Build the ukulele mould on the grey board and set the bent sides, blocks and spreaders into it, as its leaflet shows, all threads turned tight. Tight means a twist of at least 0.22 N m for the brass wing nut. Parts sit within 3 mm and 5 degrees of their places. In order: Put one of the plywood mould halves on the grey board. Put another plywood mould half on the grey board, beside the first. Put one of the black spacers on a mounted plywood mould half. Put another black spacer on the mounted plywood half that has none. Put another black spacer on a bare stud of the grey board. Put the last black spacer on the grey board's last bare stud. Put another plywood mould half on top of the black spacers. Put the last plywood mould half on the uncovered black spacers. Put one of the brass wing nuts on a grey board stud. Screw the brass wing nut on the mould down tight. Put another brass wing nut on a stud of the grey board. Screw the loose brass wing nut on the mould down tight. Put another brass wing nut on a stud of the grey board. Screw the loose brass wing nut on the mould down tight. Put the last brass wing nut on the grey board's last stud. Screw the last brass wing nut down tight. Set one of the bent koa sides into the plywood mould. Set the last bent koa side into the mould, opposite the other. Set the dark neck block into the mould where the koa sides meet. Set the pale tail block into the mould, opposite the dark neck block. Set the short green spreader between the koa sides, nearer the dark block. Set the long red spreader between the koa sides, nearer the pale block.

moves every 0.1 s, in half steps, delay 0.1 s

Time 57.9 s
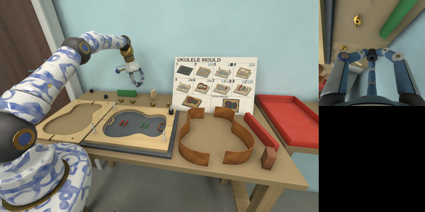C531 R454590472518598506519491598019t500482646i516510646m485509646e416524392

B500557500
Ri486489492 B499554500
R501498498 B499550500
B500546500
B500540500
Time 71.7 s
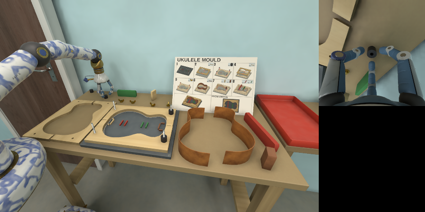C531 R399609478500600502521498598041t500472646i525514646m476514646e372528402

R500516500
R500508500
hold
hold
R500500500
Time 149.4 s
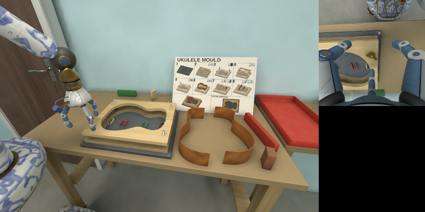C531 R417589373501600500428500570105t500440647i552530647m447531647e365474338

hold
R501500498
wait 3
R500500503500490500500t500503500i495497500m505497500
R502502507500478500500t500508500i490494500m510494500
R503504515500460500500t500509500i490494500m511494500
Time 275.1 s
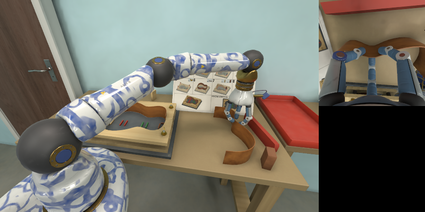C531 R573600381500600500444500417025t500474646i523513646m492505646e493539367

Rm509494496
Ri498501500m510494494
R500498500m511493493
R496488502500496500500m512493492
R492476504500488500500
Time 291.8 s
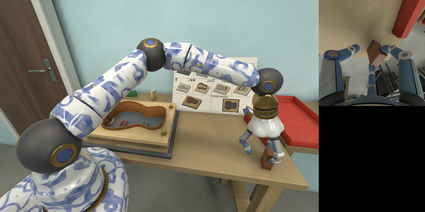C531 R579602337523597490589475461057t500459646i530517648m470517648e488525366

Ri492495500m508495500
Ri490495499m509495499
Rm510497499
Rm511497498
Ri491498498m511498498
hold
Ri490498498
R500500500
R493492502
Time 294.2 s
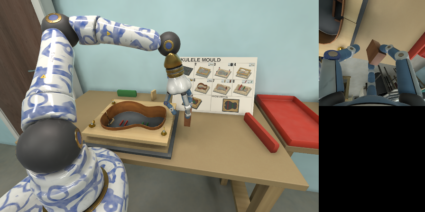C531 R510580376522597495594477475052t500459646i528514650m473514650e413508372

R395480558500494503500
R407492552500494503500
R436516537
R466538522
R490554510499498502500
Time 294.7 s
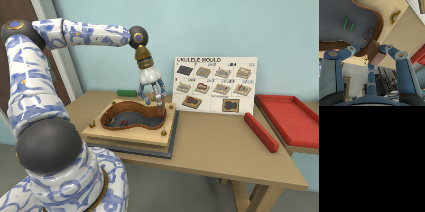C531 R489578388522598496595478480052t500459646i529514650m473514650e397511366

R503558502e504520518
R508554499e508520519
R510544497e509514515
R507528498e507508510
R504516498
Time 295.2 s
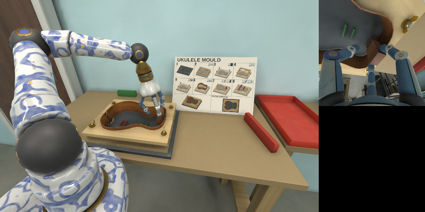C531 R489592389521598495596478481052t500459646i529514650m473514650e398516371

hold
hold
hold
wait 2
R502500501501500498500
R503502500500500497500
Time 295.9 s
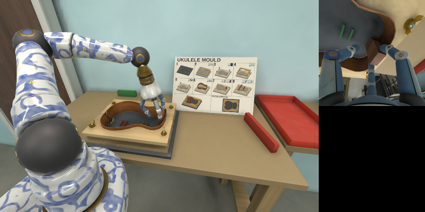C531 R489593389521598496596478481052t500459646i529514650m473514650e398516371

R503504500499500494500
R501504498499500494500
R501506498501500496500
R501508498
R500510500
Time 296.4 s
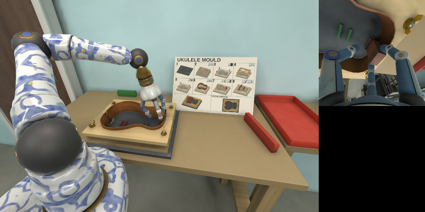C531 R490595389525597496595475481052t500459646i529514650m473514650e397517371

R500510500
R500508500
R500506500
R501504498500500503500
R503504500501500506500
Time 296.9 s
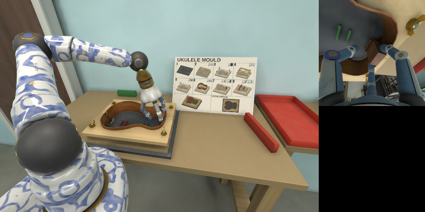C531 R490597389525597496595475481052t500459646i528514650m473514650e397518371

R503504500501500506500
hold
hold
R500500500
hold
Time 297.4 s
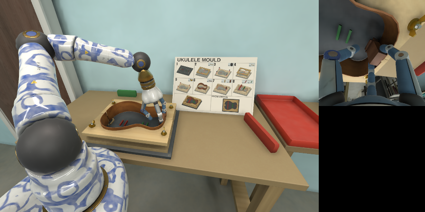C531 R490598388522597496596478480052t500459646i528514650m473514650e399517372

hold
R497500500i492499498m508499498
R496500502i497500500m503500500
R494500501i501500500m499500500
R494498501t500498500i501501500m499501500
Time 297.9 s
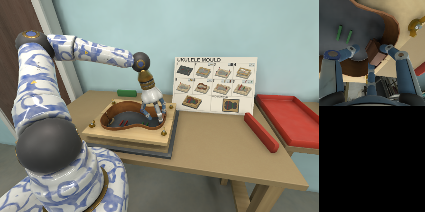C531 R490598389522597496596478480053t500459646i529514650m473514650e399517372

R494500501t500497500i502501499m498501499
R494500501t500496500i502501499
Rt500494500i504503499m496503499
R497496500t500493500i507506498m492506498
R499490502t500495500i507506497m492506497
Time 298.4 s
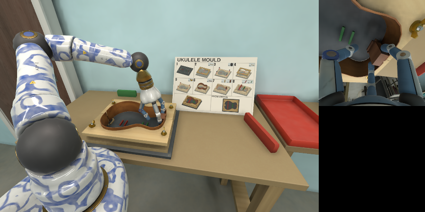C531 R488598389522597496595478480060t500455646i532515650m470515649e398517371

R500482500t500499500i504504498m495504498
R500468500t500502500i501502498e499492492
R500454500t500504500m500501499e499488489
R500454500t500505500i499500499e499486489
R500464500t500505500i499500500m501500500e500488493
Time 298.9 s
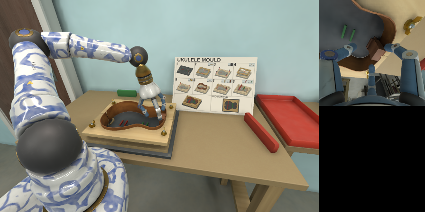C531 R488591389522598496596478481072t500453646i537521647m463521647e397515369

R500482500t500505500e502494497
Rt500503500e502500501
hold
hold
R501500508499490504500t500503500i498499500m502499500
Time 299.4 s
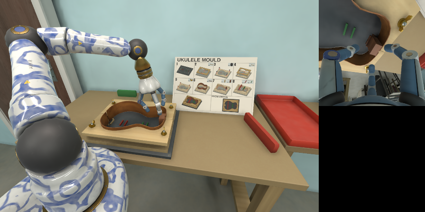C531 R488587389522597496596478480067t500458647i536521647m464521647e397514368

R501500518498480506500t500505499i494497499m506497499
R502500534495464506500t500502500i498499500m502499500
R500500546494448508500t500505499i494496499m507496498e530484503
R501500554494438511500t500499500i501501500m499501500
R502502557494436511500
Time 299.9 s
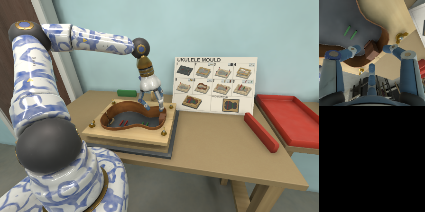C531 R488587395518598498598482505059t500462646i532519646m468519646e402510369

R500500558494436511500t500498501
R500500558497434510500e545486510
R503502558500434510500e545490510
R503502558500434510500e548492509
R500500558501434508500e548494509
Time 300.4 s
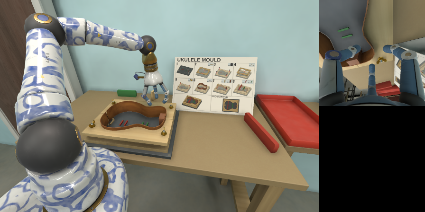C531 R488587411509600501579492560061t500461647i533520646m467520646e413507371

R500500558503434510500e547498511
R502502557504434508500e546502513
R503502558505434506500e546506513
R500502558507434508500e546508513
R500502558507434508500e547512514
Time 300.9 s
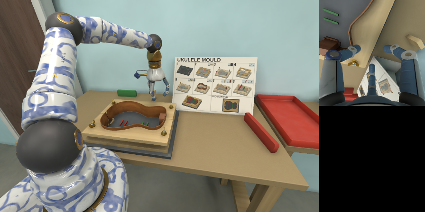C531 R488587426500600505532496595061t500461647i533520646m467520646e425507375

R502502557510434507500e547516514
R502502557511434506500
R502502560512434504500
R502502560512434504500
R500502558515436504500
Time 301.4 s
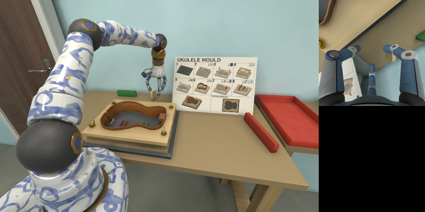C531 R488588441490599508472489596061t500461647i533520646m467520646e438512379

R502502557515436504500
R500502556515438504500
R503504552515442504500
R502502540513456503500
R500502526512472501500
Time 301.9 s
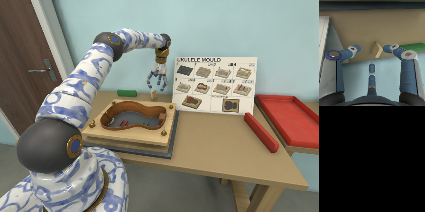C531 R488588456481598512426478564061t500461647i533520646m467520646e453523382

R500500513507488500500
R499500504502496501500
hold
hold
R499506502
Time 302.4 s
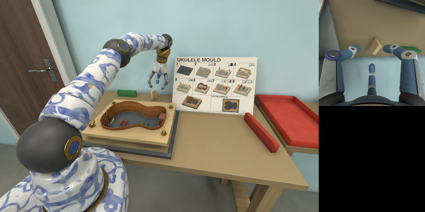C531 R488588460479597513418475552061t500461647i533520646m467520646e457527383

R498516503501502498500
R494528505
R491534505500504500500e484512508
R491538505
R491538505
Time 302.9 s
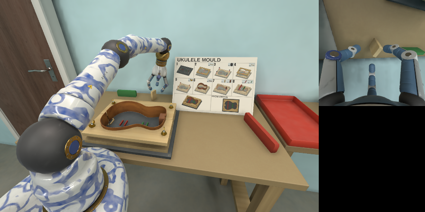C531 R487593461479597514419475554061t500461647i533520646m467520646e455528384

R492532504
R495524504
R496516502
R499508502
hold
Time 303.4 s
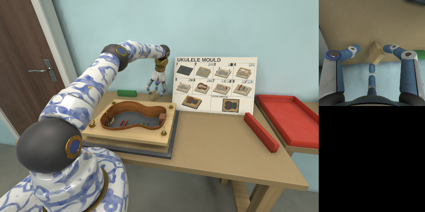C531 R485601462479597514420475554061t500461647i533520646m467520646e454531385

R500500500
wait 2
Ri493495501m508495501
Ri495496502m505497502
Ri495496502m505497502
Ri494497502m506496501
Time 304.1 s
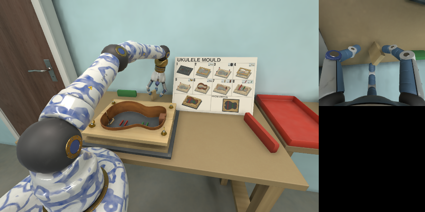C531 R485601462479597514420475554055t500461647i530517647m471517647e454531386

Ri493496501m507495500
Ri492496500m508495500
Ri490495499m509496499
Ri489496498m511497499
Rm511497498
